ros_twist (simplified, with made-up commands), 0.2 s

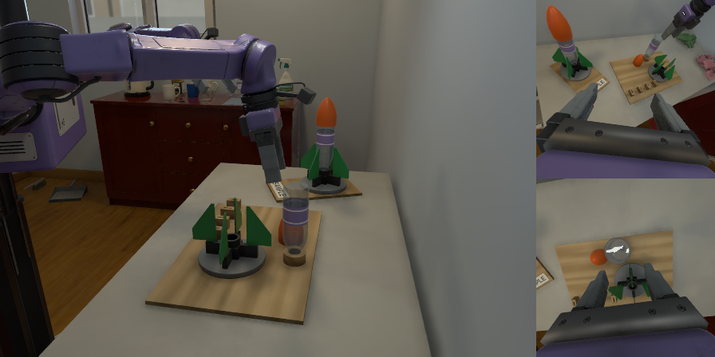R 589 -367 216, 19 -8 -98, -32 -95 2, 64. L 516 82 310, 41 -68 -61, -81 -58 10, 94. Base. Camera 437 -1103 486, 17 92 -36, 98 -18 0

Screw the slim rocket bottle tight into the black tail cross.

right_twist: {linear: {x: 0.093, y: -0.008, z: 0.014}, angular: {x: 0.18, y: 0.47, z: 0.09}}
right_gripper: {position: 0.068}
left_twist: {linear: {x: 0.000, y: 0.000, z: 0.000}, angular: {x: 0.00, y: 0.00, z: 0.00}}
left_gripper: {position: 0.094}
cmd_vel: {linear: {x: 0.000, y: 0.000}, angular: {z: 0.00}}
